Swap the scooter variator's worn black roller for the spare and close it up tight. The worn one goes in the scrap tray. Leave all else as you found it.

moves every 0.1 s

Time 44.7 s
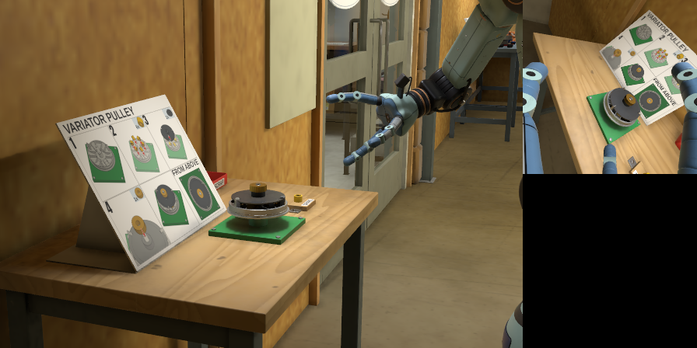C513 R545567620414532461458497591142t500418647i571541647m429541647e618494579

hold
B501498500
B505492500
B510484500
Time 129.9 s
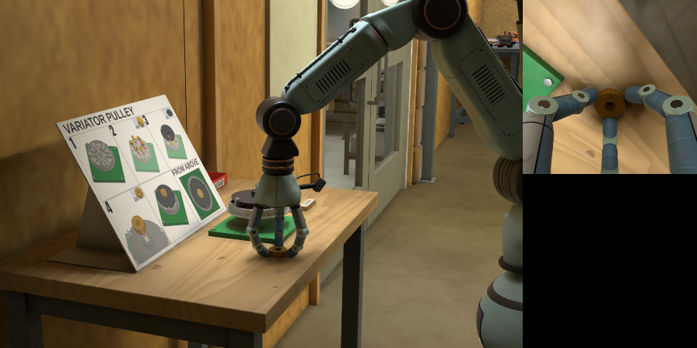C513 R508617588501600500490500400036t500476647i524514646m477513647e579507601

Rt500499500i497498500m504498500
Rt500499500i497498500m504498500
Ri496498500m500500499
Rt500501500i499500500m502499500
Rt500507498i493496497m509495497
R500499500t500509496i490494495m512493495
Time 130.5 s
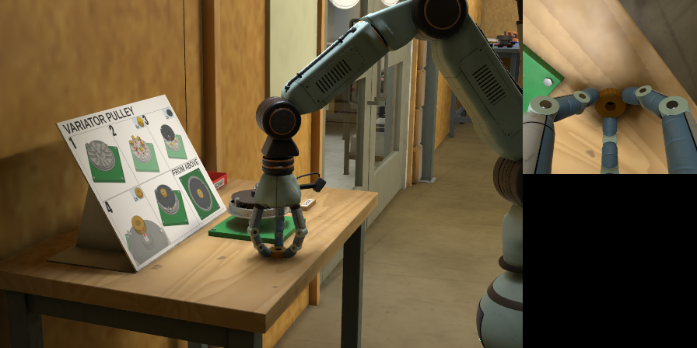C513 R508617588501600500490500400031t500477646i521512646m480512647e579507601

R500491500t500507497i491495496m510494495
R500480500t500508497i489494496m511494495
R500469500t500509496i487493494m513493494
R500461500t500510496i486493494m514492493
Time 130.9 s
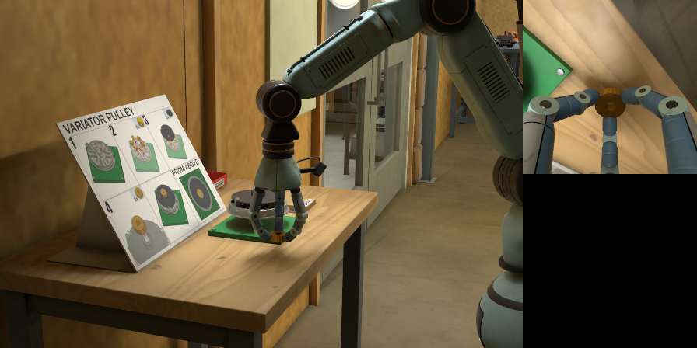C513 R508607588500600500490500400030t500478646i520511646m480511646e582505601

R498454504500496500500t500512495i485492492m516491492
R497453510500491500500t500513495i483491492m518490491
R495460520500483500500t500514494i482490491m519490490
R493473528500476499500i483490491
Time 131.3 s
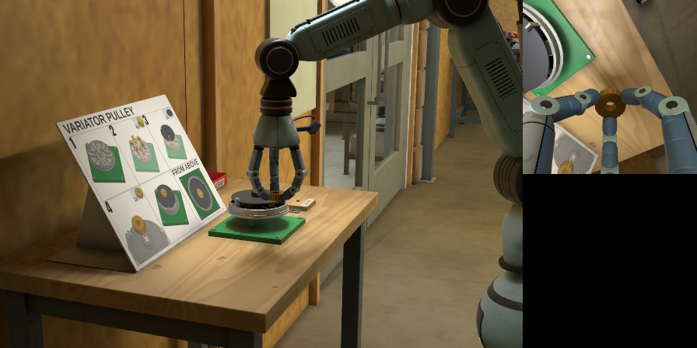C513 R506589594500600500509500400029t500478646i520512646m480511646e589502603

R491486533500471499500
R491496536500468500500
R491501536500468500500
R491501536501468500500
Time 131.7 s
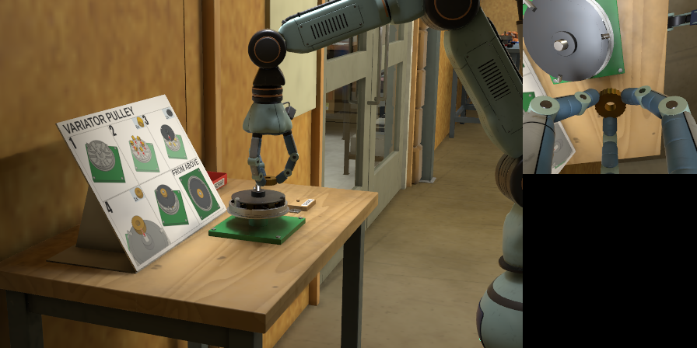C513 R503587609501600499553499415029t500478646i520511646m481511646e587503607

R491501536501467500500
R491501536500468500500
R492503532500472500500
R494505526501476500500
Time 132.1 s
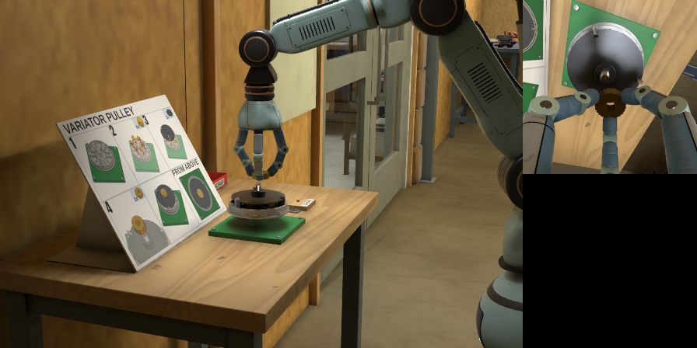C513 R499588624501600499584499446029t500478646i520511646m481511646e582506611

R496507518501483500500
R497508512500489501500
R499506506
hold
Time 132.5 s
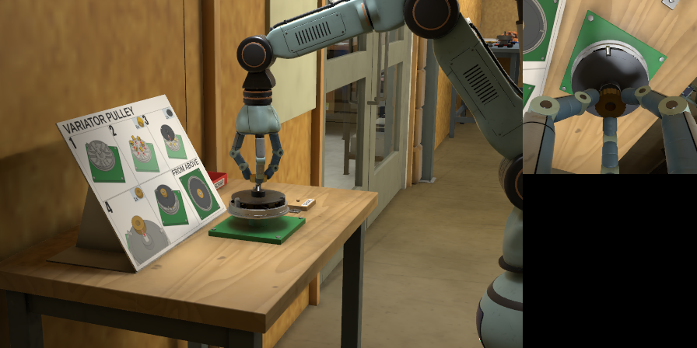C513 R498590629500600499591499458029t500478646i520511646m481511646e581507613

R500500499501500500500
hold
hold
R500501500
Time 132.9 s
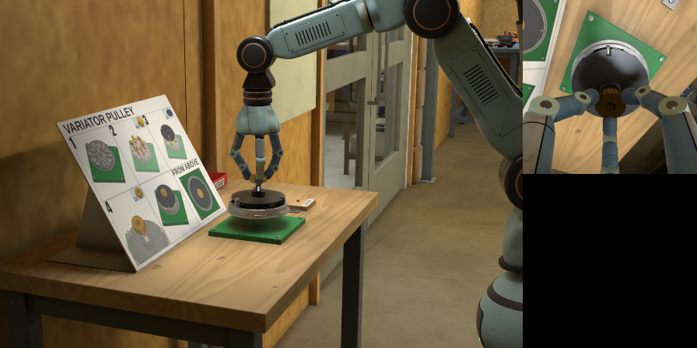C513 R498590628500600500591500459029t500478646i520511646m481511646e581507612

R500503500
R500505500
R500506500
R500506500
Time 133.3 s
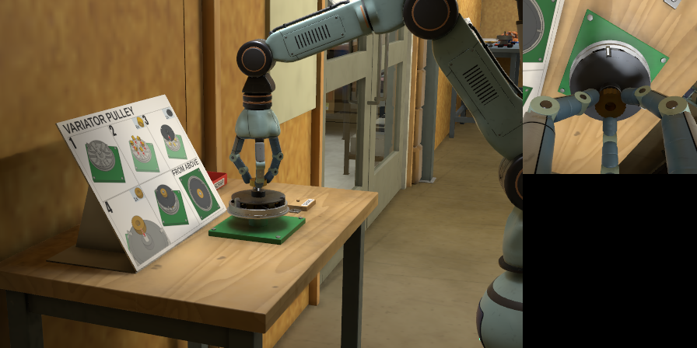C513 R498593628500600500591500458029t500478646i520511646m481511646e580508613

R500505500
R500503500
hold
Ri482491491
hold
R500501500500504500500
